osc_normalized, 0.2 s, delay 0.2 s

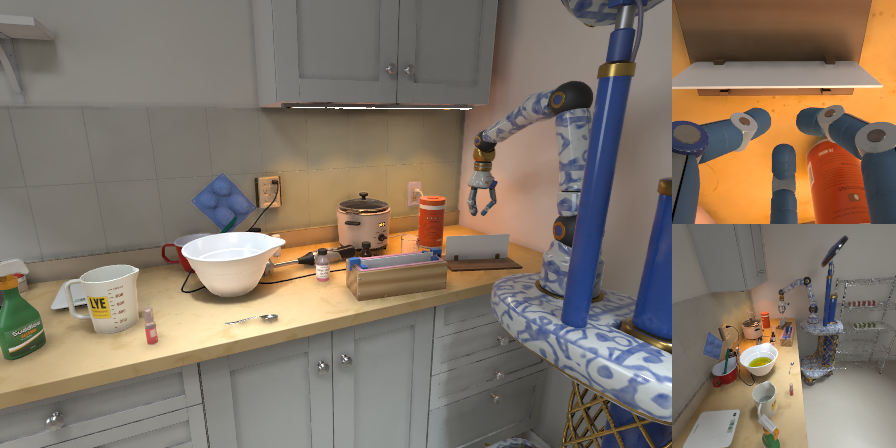R 457 -45 196, 3 0 -100, 75 66 3, 21, tips 0 -19 147, 16 9 147, -16 9 146. Base. Camera -538 938 497, 89 -38 -25, -39 -92 -1

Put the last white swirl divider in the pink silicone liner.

[0.000, -0.001, -0.051, -0.005, 0.000, -0.007, 0.70, 0.000, 0.000, 0.000, 0.000, 0.000, 0.000, 0.000, 0.000, 0.000, 0.000, 0.000, 0.000]
